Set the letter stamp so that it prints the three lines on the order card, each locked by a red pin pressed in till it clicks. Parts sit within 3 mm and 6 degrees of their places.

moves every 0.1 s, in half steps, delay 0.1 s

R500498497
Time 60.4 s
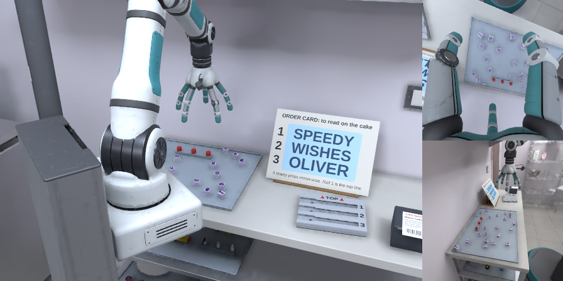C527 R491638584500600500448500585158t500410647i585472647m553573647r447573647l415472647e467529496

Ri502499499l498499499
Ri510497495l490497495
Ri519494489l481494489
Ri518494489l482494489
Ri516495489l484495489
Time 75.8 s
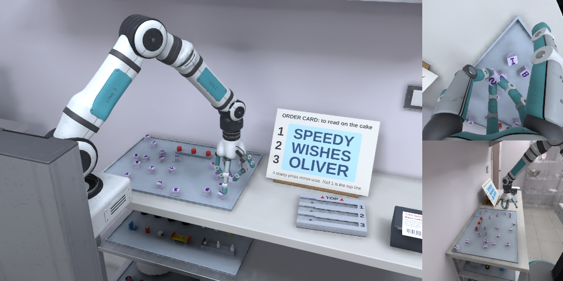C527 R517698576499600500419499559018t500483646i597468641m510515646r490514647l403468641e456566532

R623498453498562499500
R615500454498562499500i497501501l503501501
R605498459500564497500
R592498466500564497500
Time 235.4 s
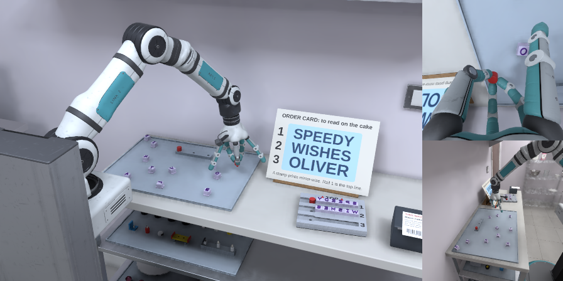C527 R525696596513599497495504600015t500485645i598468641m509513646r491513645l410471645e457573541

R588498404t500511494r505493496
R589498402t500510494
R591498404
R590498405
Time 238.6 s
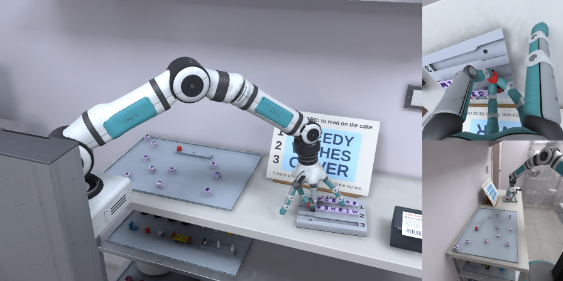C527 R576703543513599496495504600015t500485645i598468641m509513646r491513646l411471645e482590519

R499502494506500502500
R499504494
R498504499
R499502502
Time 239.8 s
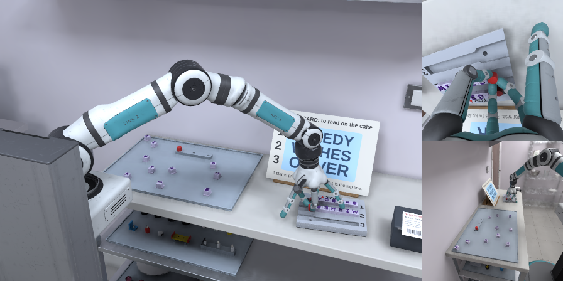C527 R576705542513599499495502600014t500486645i598468641m509513645r491513645l411471645e483592519

hold
hold
R497502497
R497498497t500511494m494490494r505493496
Rt500504498i501500500m498496498r502497499
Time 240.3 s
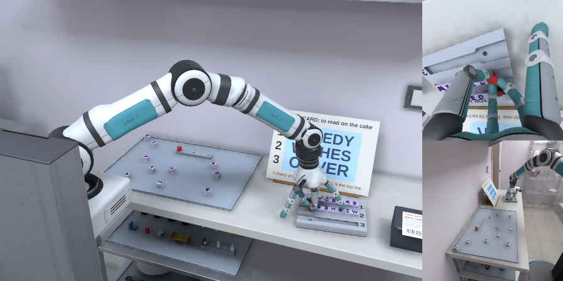C527 R576705542513599499495502600014t500486645i598468641m509513645r491513645l411471645e483592519

Rt500500499m500501500r500501500
Rt500499500
Rm500500499r500501500
Rt500499500i499500501m501500500r499501500
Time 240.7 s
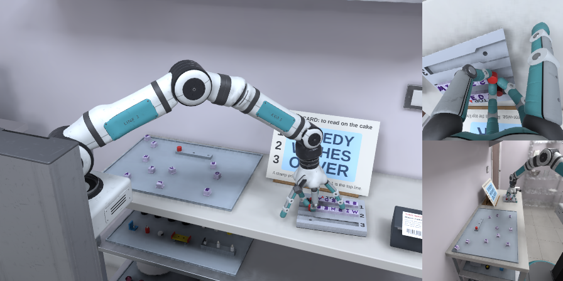C527 R576705542512599499495502600018t500484645i598468641m510514646r490514646l411471645e483592519

Rt500497500m502502500r498502500
Rt500493500i504498497m504505500r496505500l492497496
Rt500493501i507498495m504505501l485495491
Ri506498496l484495490
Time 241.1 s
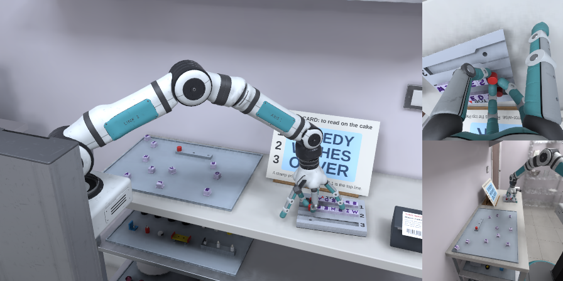C527 R576706542512599499495502600024t500480645i599468641m511516645r488516646l409471644e483592518

Ri510497492r499502501l486495490
R497490500m501502501r499501501l490497493
R498482499502502501500m502502501l494498495
R498478499502514507500t500499500i504499496m501501500
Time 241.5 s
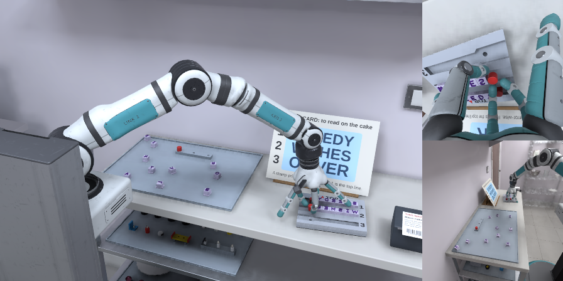C527 R576705542512599499495502600032t500476646i608465633m514519646r486520647l390465632e483592518

R498480499503526513500i503499497l498499498
R500484500503528515500i503499497
R501486498503526513500
R501490498501518508500l499500499
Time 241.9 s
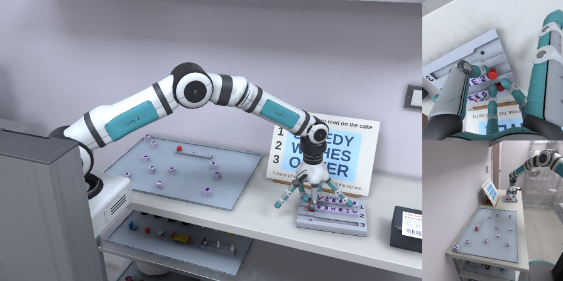C527 R576701542504600500510500600034t500475646i610464632m515520646r485520647l388464630e485595518

R498494499501510506500i503499497
hold
hold
hold
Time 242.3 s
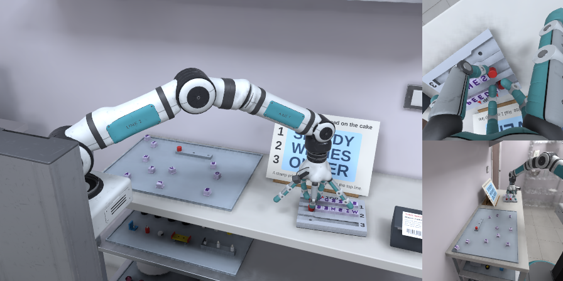C527 R576700542499600500519500598034t500475646i611464630m515520646r485520647l387464629e486597518

R496498499t500503500i501500499m498498500r502497500
Rt500506500m496495500r504494500
R496500499t500509500m494492500r506492499
Rt500510500i502499498m493491500r505493500
R497502500t500504500m497496500
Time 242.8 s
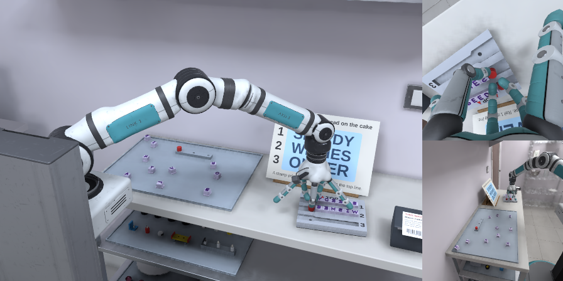C527 R576701542500600500519500598020t500482646i610464632m511515647r490514647l387464629e486597518

R497502500t500504500m497496500r503496500
R498504499t500504498i501500499m498496498r503496498l501500501
R497504497t500501500i501500499m499498499r501498499l500499500
R497506497t500501499m498498499r502498499
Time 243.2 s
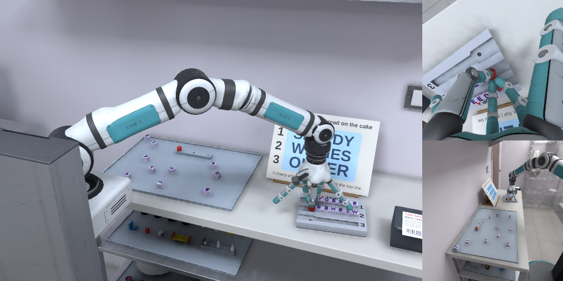C527 R576702542500600500519500598008t500488646i611464631m507509646r493509646l387464629e486598518

R496506499t500506497i499500500m495495497r505494497l502501502
R497508497t500499500i502499498m500501500r500501500l500501500
R497512497t500504498i502499498m497497498r503498498l501501501
R495516496t500507496i499500500m494495495r505496496l504501503
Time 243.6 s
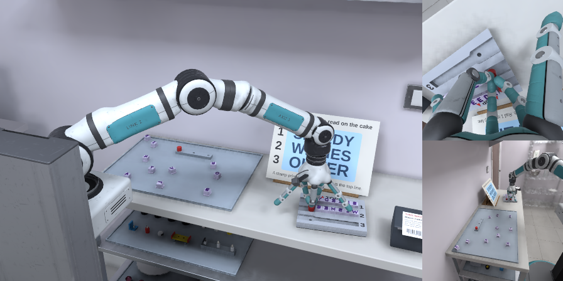C527 R576703543500600500519500598003t500490645i609464633m507508646r494506644l388464630e486598518

R493520497t500511493i495502504m492491493r506493495l506502505
R493524497t500509495i494502505l506502505
R494528495i496501503l506502505
R494528495t500508495i498501501m491493494r506494496l506502505
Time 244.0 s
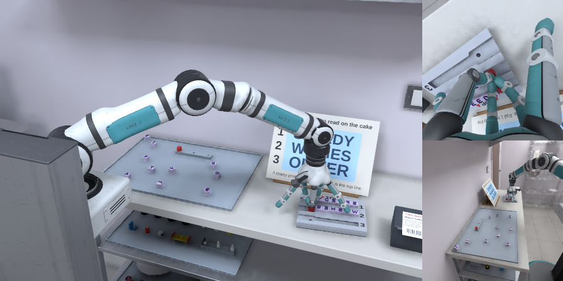C527 R576704543500600500519500598000t500494642i602467638m507505644r495504642l394466635e487599518

Rr506494496l506502504
Rm492493494l506502504
R493520492499500502500t500506496i502499498m493493495r505495497l506502504
Ri503499498l506502504
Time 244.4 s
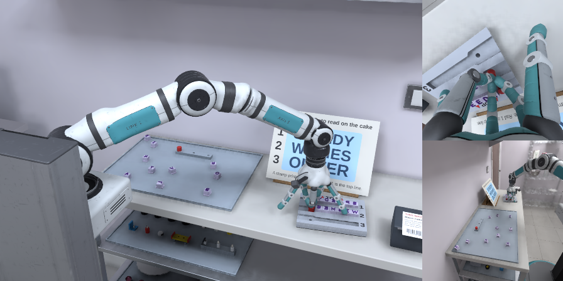C527 R576704543501600501519499598000t500495642i596469642m507506644r495504643l401468640e487599518

hold
Rm493494495l502501501
R495508493
R498498493t500505497i504499497
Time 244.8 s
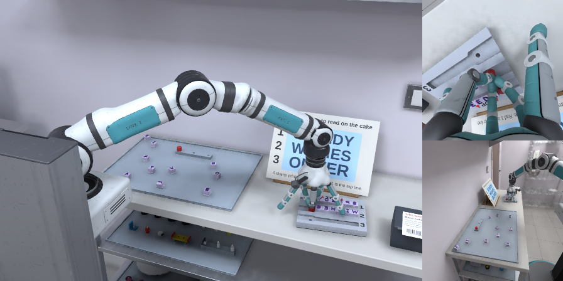C527 R576704543501600501519499598000t500495642i597468642m507506644r495505643l406470644e487599518

R499488494t500500499i507498495m497498497r502500499l495498497
R497480495t500490502m502507500r496508502l488496492
R498476496t500483503i512496490m506512501r492514503l487496491
R496482499t500485503i510497492m507512502r492513503l489496492
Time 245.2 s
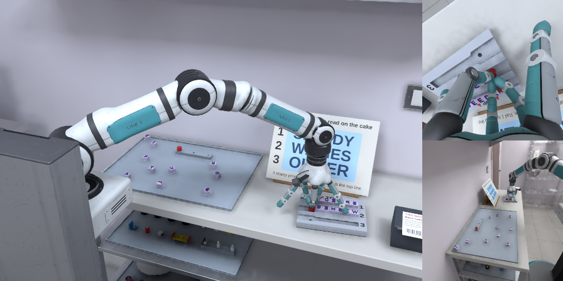C527 R576701542500600500519500598013t500485644i602467638m509512644r492511645l396467637e486598518

R497490500t500491502l491497492
R497492500r497504501
Ri504499497l496499496
Ri504499496l498499498
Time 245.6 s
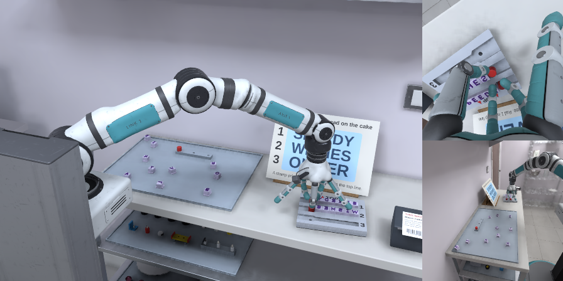C527 R576700542500600500519500598032t500476646i610465632m514519646r486519646l391465633e486597518

Ri503499497
hold
Rl496499496
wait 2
R498496499
R497492500
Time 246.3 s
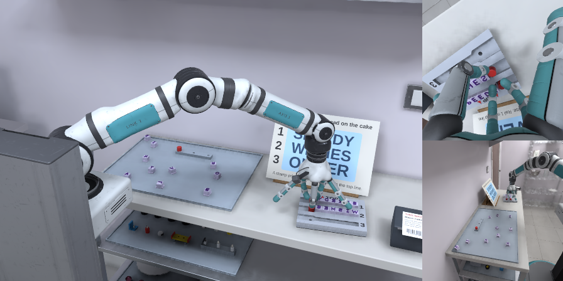C527 R576700542500600500519500598032t500476646i612464630m514519646r486519646l391465632e486597518

R493492502
R487492507500502500500
R464494525500506500500
R439496543500508500500
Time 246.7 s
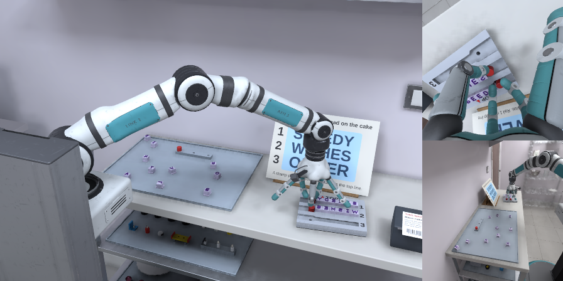C527 R575699544500600500520500598032t500476646i612464630m514519646r486519646l391465632e485596518

R414498565500510500500
R400498576500512500500
R393496581500514500500
R392496580500514500500
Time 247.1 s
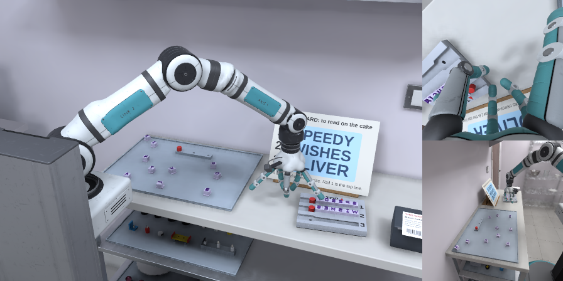C527 R556699558500600500528500596032t500476646i612464630m514519646r486519646l391465632e477584524

R392498580500514500500
R392498580502512501500
R393498581502512501500
R395498579502514501500
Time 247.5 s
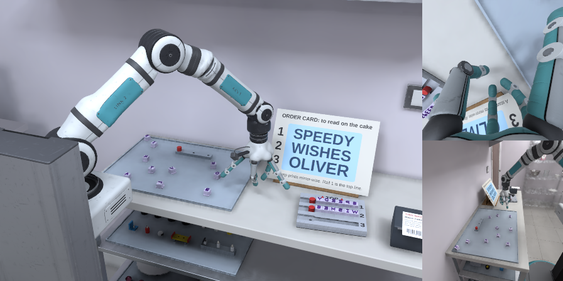C527 R533699576501600500537500593032t500476646i612464630m514519646r486519646l391465632e466575532

R400498576502514501500
R408498569502512501500
R421498560499512502500
R434498550500514500500
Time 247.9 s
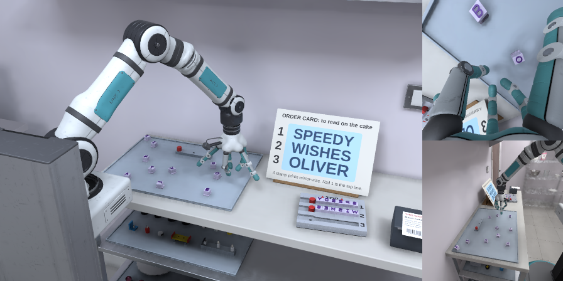C527 R512699592501600500547500588032t500476646i612464630m514519646r486519646l391465632e456570539

R450502537502512501500
R464504525502512501500
R477510515502510501500
R487516507502506501500
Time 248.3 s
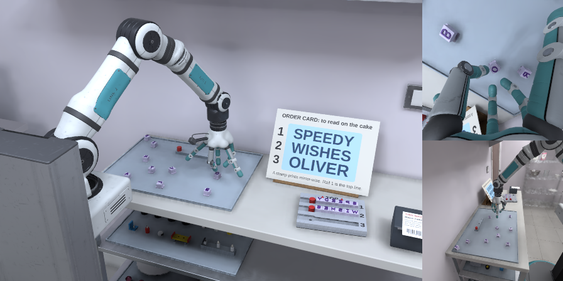C527 R502700600500600500556500583032t500476646i612464630m514519646r486519646l391465632e450570544

R494514501
R500506500
R501500498500500500500
R500500497
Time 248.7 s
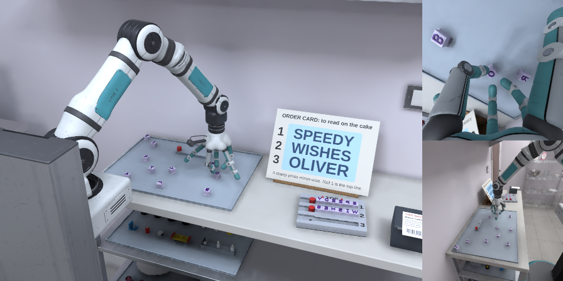C527 R501702601500600500556500583032t500476646i612464630m514519646r486519646l391465632e451571545

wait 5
R501498498
hold
hold
hold
R500504497
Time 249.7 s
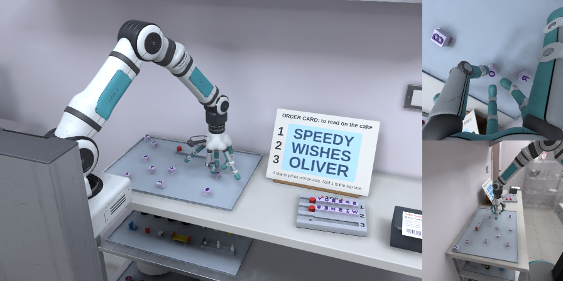C527 R502703600500600500556500583032t500476646i612464630m514519646r486519646l391465632e451571545

R500510497
R500520497500498500500
R498528499t500501500m499500500r501499500
R498526499l497499497
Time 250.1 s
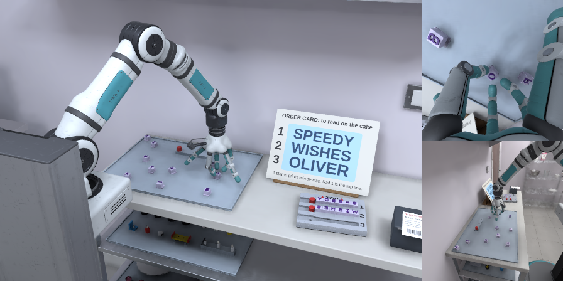C527 R502706600500600500556500583032t500476646i612464630m514519646r486519646l391465632e452572546

R500514500t500505498i498500502m498497499r503496498l498499498
Rt500502500i501499499m499498500r501498500l497499497
R500500497t500504501m498497501r502497501
Ri501500499m498497501r502498501
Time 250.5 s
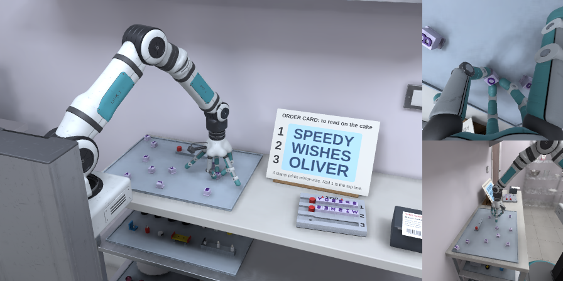C527 R502709601500600500556500583026t500479646i613463629m513518646r488517646l391465633e453574547

Rt500504500m497496500r503496500
Rt500504500m497496500
Rt500505497i499500500m497496497r503496497
Rt500511494i498501502m495493495r505492495l501500500
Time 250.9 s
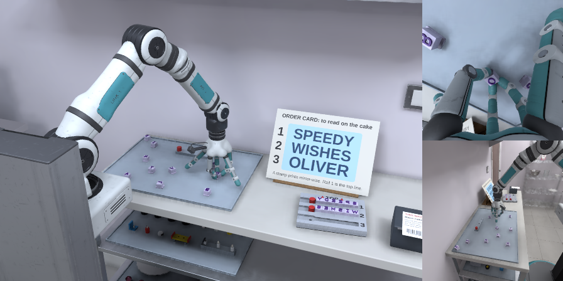C527 R502709600500600500556500583021t500482648i611464631m511515647r489515647l391465633e453574547

R498498499t500514491i495502504m493490493r507490493l504501503
R500488497i494502505m494491494l505502504
R501476496i494502505m494490494r506489493l504501503
R511458483500498500500t500513493i494502505
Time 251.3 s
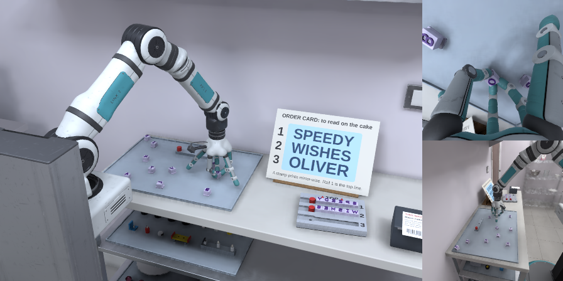C527 R502708600500600500556500583018t500484646i605466636m510515646r491515646l398467639e453574547

R525444469500496500500m495490494l501500500
R549452442500494500500
R570472420500490500500
R582490405500488500500
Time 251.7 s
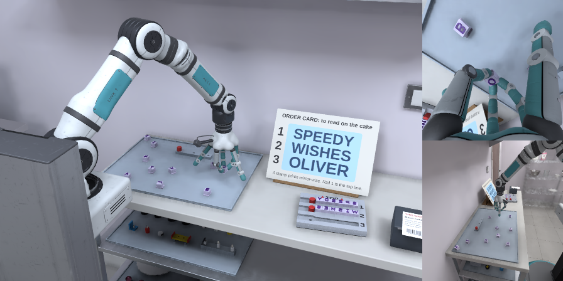C527 R509698591500600500553500585018t500483646i600468640m510514646r491515646l404469642e452569541

R586496400500490500500
R587498398500490500500
R589498397498488499500
R587498398498488499500
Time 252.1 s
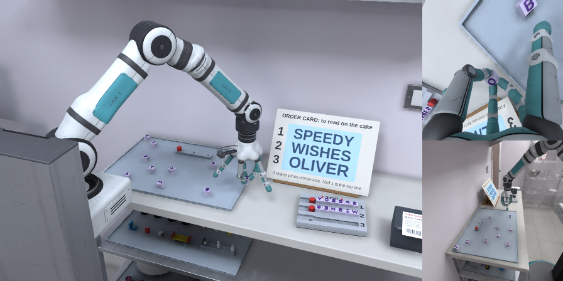C527 R528698570500600501545500589018t500483646i600468640m510514646r491515646l405469643e461569531

R585500399498488499500
R581498406498490499500r505488493l496499497
R573498413498490499500
R564498424501488498500
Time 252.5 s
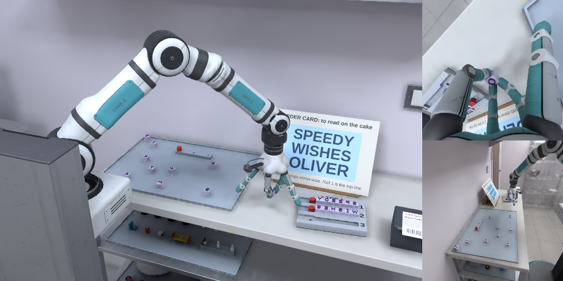C527 R547698549499600500537500593018t500483646i600468640m509514646r490514646l405469643e470573522

R553500435500488500500m496490495
R539504452498490499500
R528510466498490499500
R516520480500492497500
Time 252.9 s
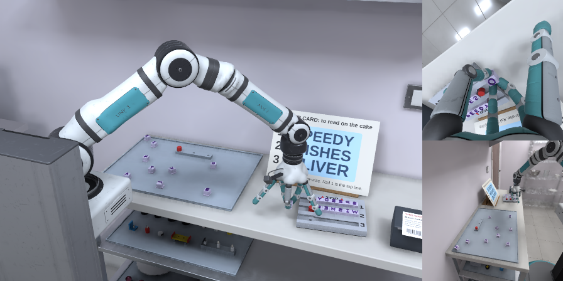C527 R558699537499600500529500596018t500483646i600468640m509514646r490514646l406469643e476579515

R507526488500494497500
R501520496
R498508499m497489495r504487493
R498502499
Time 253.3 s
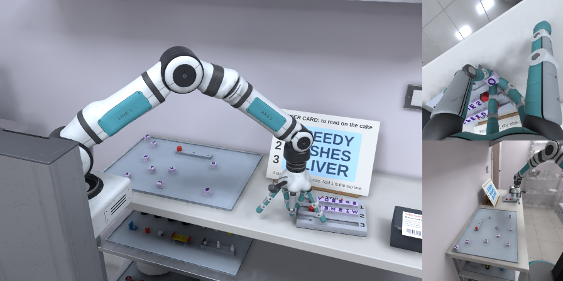C527 R560704535500600500526500597018t500483646i600468640m510514646r490514646l406469644e479582514

hold
hold
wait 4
R496498499
R494498501
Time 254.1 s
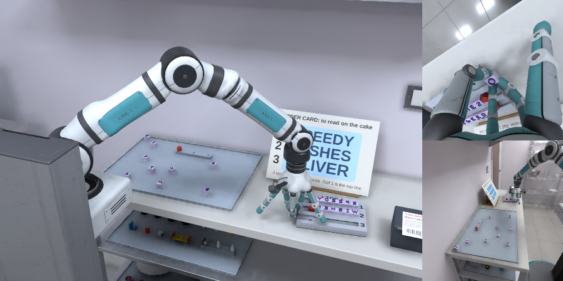C527 R560704535500600500526500597018t500483646i600468640m510514646r490514646l406469644e479583514

R494496501
hold
hold
hold
R504500498
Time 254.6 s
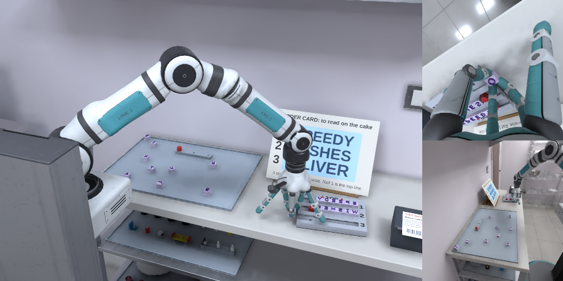C527 R559704535500600500526500597018t500483646i600468640m510514646r490514646l406469644e479582515

R511504496500498500500
R517504495
R521502494t500510495m498492496r503490495l496499497
R523498490t500503499m499497499r501497499l499499499
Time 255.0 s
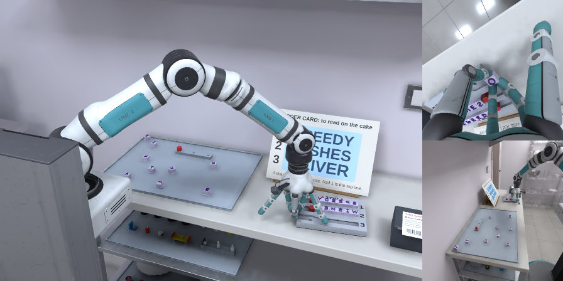C527 R562705534500600500525500597018t500483646i600468640m510514646r490514646l406469644e480585514

R523498490t500499500m500501500r500501500l499500500
R518498491
R508500493t500500499m501501500r499501500
R503498497t500500499r499501500
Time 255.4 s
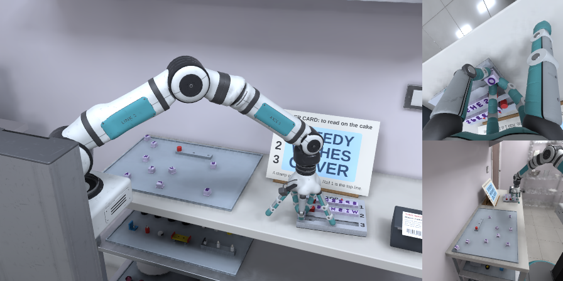C527 R567705533500600500525500597021t500481647i600468640m510515646r490515646l406470644e483588514

Rt500497500i502499498m503502500r497503500l496499498
Rt500495500m503503500r496504500l497499498
Rt500496500i504499497r497503500l496498497
Ri507498495l491497494
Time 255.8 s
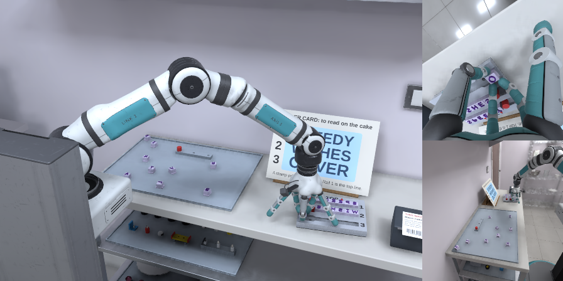C527 R568705532500600500525500597027t500478646i601467639m512517646r488518646l403469642e483589514

Ri508497493m501501500l492497494
Ri507497494l488496490
R497490500
R494480501500498500500
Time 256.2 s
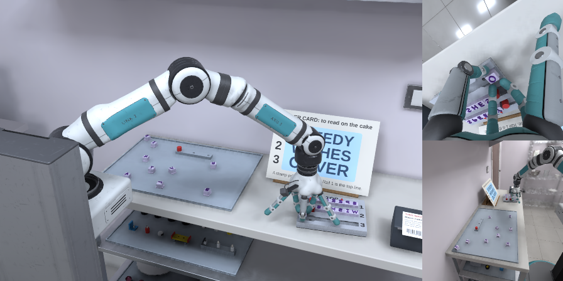C527 R568705532500600500525500597031t500476646i608465634m513519646r486519646l398467639e483589514

R479470506500492500500i503499497l495498496
R459466516500486500500
R426474531500478500500i502500498l496499497
R401488543500470500500i503499497l496499496
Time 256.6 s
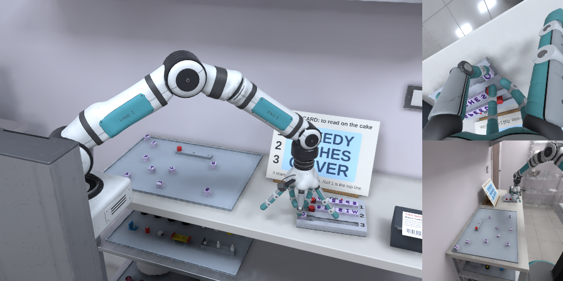C527 R564700534500600500519500598031t500476646i610464631m514519646r486519646l393465634e479583514

R384496551500466500500l496499496
R379496551502464501500
R378498553502464501500l494498494
R378498553499464502500
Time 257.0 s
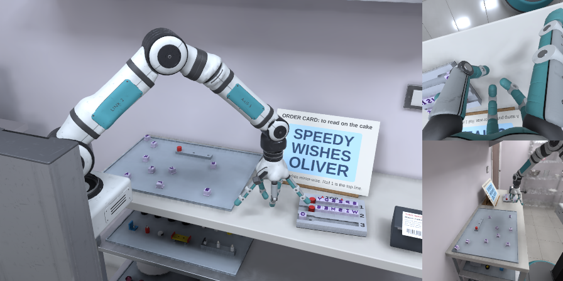C527 R541699545501600500495500600031t500476646i611464631m514519646r486519646l392465634e467570518

R376498554499464502500l496499496
R376498554502464501500l496499496
R376498551502464501500
R376498551502464501500
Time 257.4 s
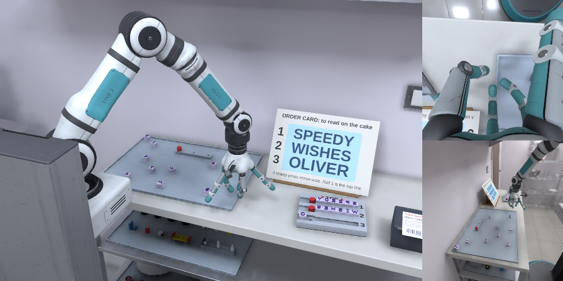C527 R514699557501600500468500595031t500476646i611464630m514519646r486519646l391465633e454561523

R378498553500464503500
R379498554500462503500
R380498552500464500500
R382498551500464500500
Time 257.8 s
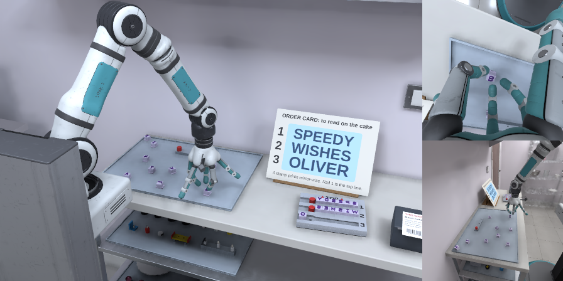C527 R488699568500600500444500583031t500476646i611464630m514519646r486519646l391465632e441555528

R389498549502464501500
R397498545500464503500
R412498539500464503500
R426500531500464503500
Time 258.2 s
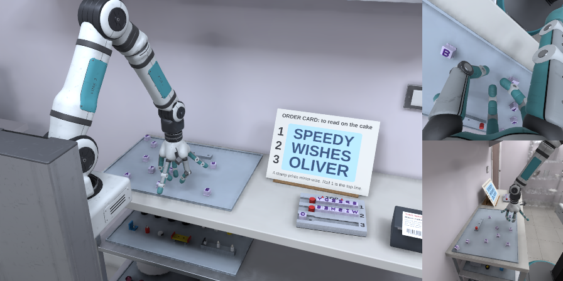C527 R463699579501600499424501564031t500476646i611464630m514519646r486519646l390465632e430553531

R446502523502464501500
R461504517502468501500
R477510510502476501500
R489516504502482501500
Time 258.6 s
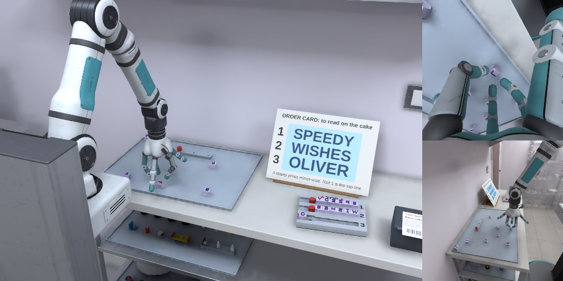C527 R450700585501600500409501542031t500476646i611464630m514519646r486519646l390465632e425552534

R496514499
R498506499
hold
R501500498
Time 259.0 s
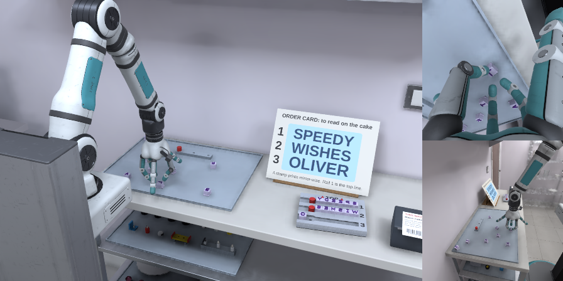C527 R449702586501600500406500535031t500476646i611464630m514519646r486519646l390465632e425554536

hold
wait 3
R500498497
R501498496
R504500495
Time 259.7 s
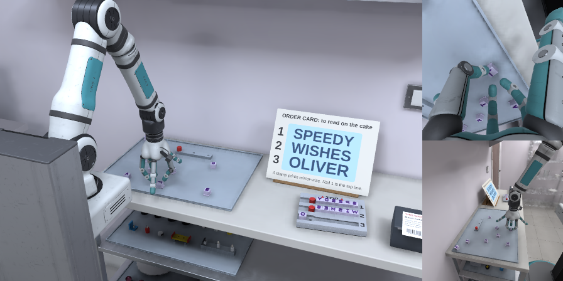C527 R449703586500600500406500535031t500476646i611464630m514519646r486519646l390465632e425554537

hold
hold
hold
R501502496
